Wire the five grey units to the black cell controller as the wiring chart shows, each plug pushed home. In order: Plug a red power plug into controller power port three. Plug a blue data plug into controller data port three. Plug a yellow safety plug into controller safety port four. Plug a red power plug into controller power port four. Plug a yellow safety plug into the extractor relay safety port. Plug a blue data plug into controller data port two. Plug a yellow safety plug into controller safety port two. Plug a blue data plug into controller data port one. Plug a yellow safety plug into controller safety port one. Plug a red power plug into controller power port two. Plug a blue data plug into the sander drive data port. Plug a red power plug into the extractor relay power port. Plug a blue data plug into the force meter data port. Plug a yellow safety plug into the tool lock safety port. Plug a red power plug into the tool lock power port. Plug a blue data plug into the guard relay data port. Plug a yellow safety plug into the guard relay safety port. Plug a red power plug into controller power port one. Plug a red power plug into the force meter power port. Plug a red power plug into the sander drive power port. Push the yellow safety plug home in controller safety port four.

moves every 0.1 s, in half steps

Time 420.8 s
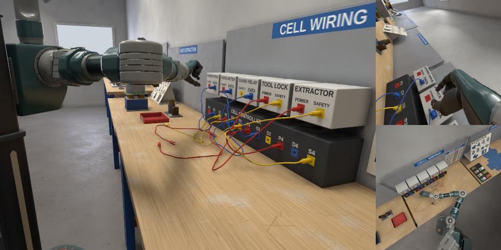C515 R510523523558559556499432573011t515528624i515566625m506543574r490540566l479539560e477504396

R461546588495514536500e562526595
R449558582484512532500
R441560573475510528500e544506607
R439558559470512522500
R438552545466512513500
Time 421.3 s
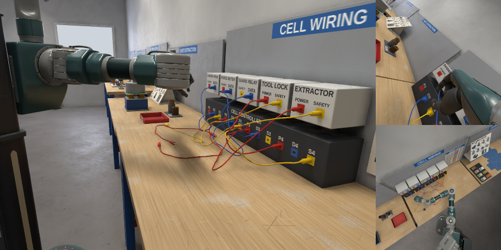C515 R497539544543581539526448581011t515528624i515566625m506543574r490540566l479539560e491508425

R441546530462512506500
R448536517461514500500
R456526503460514494500
R464516493461514490500
R472506485462514485500
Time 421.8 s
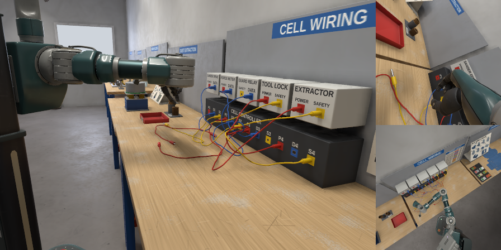C515 R484549546547588502537479590011t515528624i515566625m506543574r490540566l479539560e494509451

R482496481466514482500
R487490478469514480500
R491486477474514481500
R494484479478512482500
R496482482483510485500
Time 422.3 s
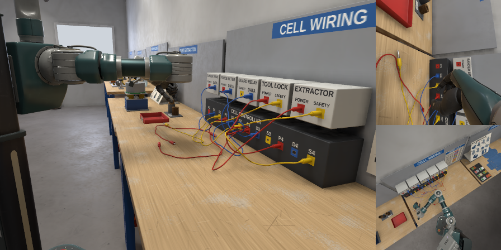C515 R482547540559576473546496589011t515528624i515566625m506543574r490540566l479539560e492507465

R497484486487508488500
R496490491492504491500
R497496495
hold
R498498498
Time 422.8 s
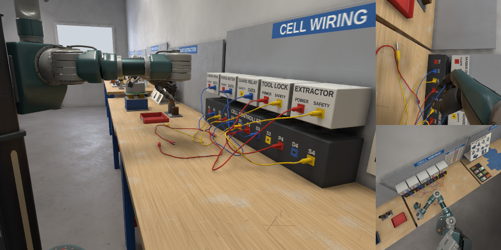C515 R482544538562571466549499587011t515528624i515566625m506543574r490540566l479539560e491506468

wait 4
R496500499
Re491416506
R496500499
hold
hold
R511532502500504500500t500502500i500498500
R526568505500506500500t501506499i501494499r500500499l500500499
R537598509500506500500t500502500i500498500l500499500
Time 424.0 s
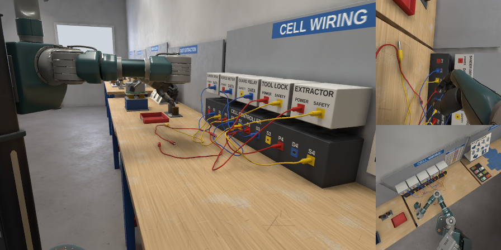C515 R484552538561571465551499586009t515530624i516564625m506543574r490540566l479539560e491509468

R538610508500508500500t500506499i500494499l500500499e498542498
R530606506500506500500t499498500i499502500l500500501e495536505
R519592504500504500500
R509568502t500497501r500500501
R502546500
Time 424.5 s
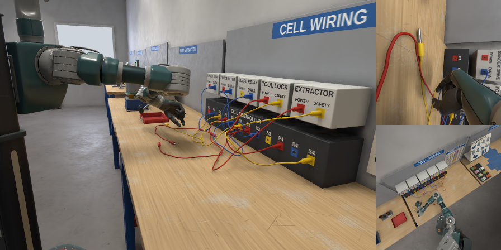C515 R492578540559570461555500583008t515530624i515563625m506544574r490540566l479539560e490519470

R498522498
Rl500500499
hold
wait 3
R500496500
R502496500
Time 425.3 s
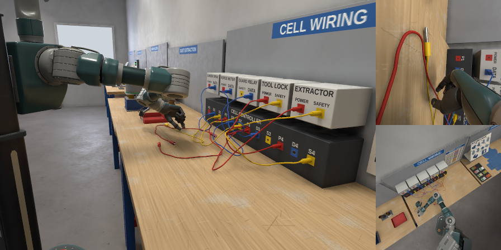C515 R492581539559571461555500583008t515530625i515563625m506544574r490540566l478539559e489520469

R500498498
hold
hold
R498500500t500503500i500499501
R498502502t500506500i500497501
R498502500i501496500
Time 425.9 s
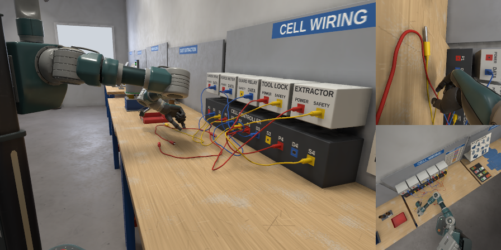C515 R492581540559571461555500583006t515533625i515563626m506543574r490540566l478539559e489521469

Rt500505500i501493500
Rt500505500i501493500
Rt500505500
Rt500505500i501493499
Rt500507500i501493499
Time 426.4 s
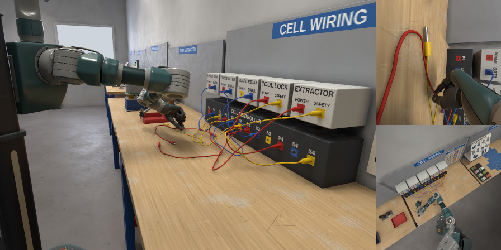C515 R492581540559571461555500583000t515539625i516555626m506543574r490540566l478539559e489521469

Rt500507499i501493498
Rt500508499i501492498
Rt500509497i501491498r500500499
Rt501517493i502484494m500500497r500500497l500500498
Rt502525490i505474489l501500497
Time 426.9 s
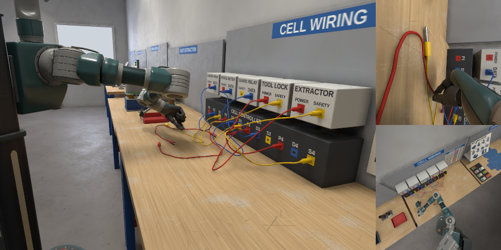C515 R492581540559571461555500583000t515540626i516554626m506543573r490540565l478539559e489521469

Rt502527490m500500497r500500497
Rm500500497r500500497l501501497
Ri505474489m500500497r500500497
Rm500500497r500500497l500501498
Rm500500497r500500497l500500498
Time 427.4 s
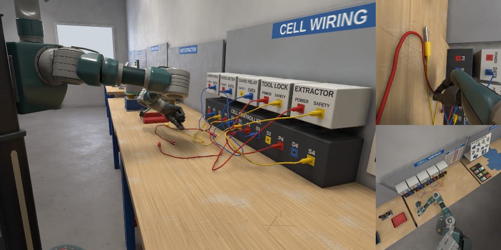C515 R492581540559571461555500583000t515541626i516554626m506544568r490540561l479540555e489521469

Rm500500497l500500498
Rt503525490r500500498
Rt502517494i504482493m500500501r500500501l500500501
Rt501503497i501496497m500500505r500500502l501499502
Rt498493499i497505499m500500506r499501505l500499505
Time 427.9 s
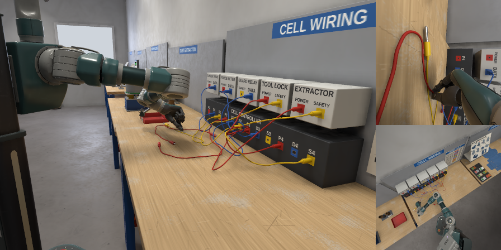C515 R492581540559571461555500583000t519542626i525552626m506543567r491540560l479540554e489521469

Rt495490498i491510499m500500506r499501505
Rt499489499i495508499m500500504r500500504l500500503
Rt500494500i497504500m500500503r500500502l500500502
Rt501499500i499501500r500500502l500500502
Rt501501501
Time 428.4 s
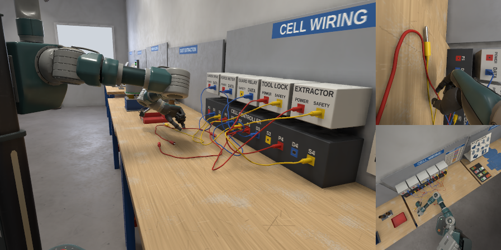C515 R492581540559571461555500583006t515532624i515562625m506543574r490540566l478539560e489521469

Ri500499500
hold
R498500500
R498502500
R498504498
R498506498
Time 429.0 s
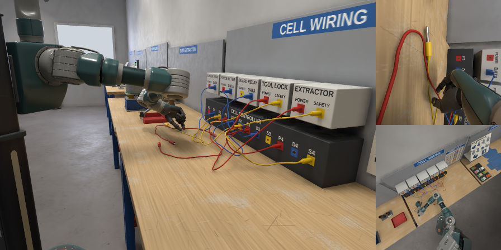C515 R492582540559571461555500583005t515532625i515561625m506543574r490540566l478539560e489521470

hold
hold
hold
hold
R500496500t500506499i500496500
R500494502
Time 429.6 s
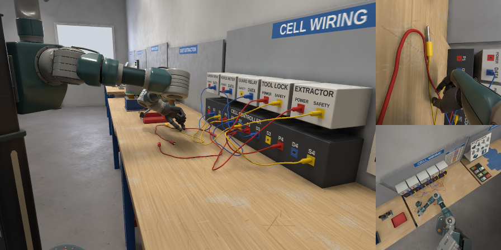C515 R493582540559571461555500583002t515535624i516559625m506543574r490540566l478539560e489521470

Rt500506500i501496500
Ri501495500
Rt500503500
Rt500505500i500495500
Ri500495500
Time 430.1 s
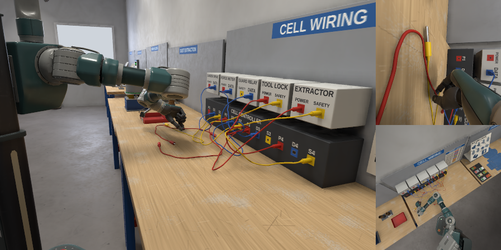C515 R493582540559571461555500583000t515539625i516555626m506543574r490540566l478539560e489521470

Rt500507500i501494499
Rt500508499i501493498
Rt500507498
Rt501514495i502485495m500500498r500500498l501500498
Rt502523491i504476490m500500497r500500497
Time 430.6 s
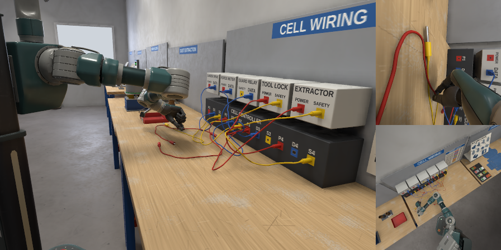C515 R493582540559571461555500583000t515540626i516553626m506543573r490540565l479539559e489521470

Rt502526490i505474488m500500497l501500497
Rm500500497r500500497l501500497
Ri504477489m500500497r500500497
R494496501m500500497l501500498
R481490506m500500497r500500497l500500498
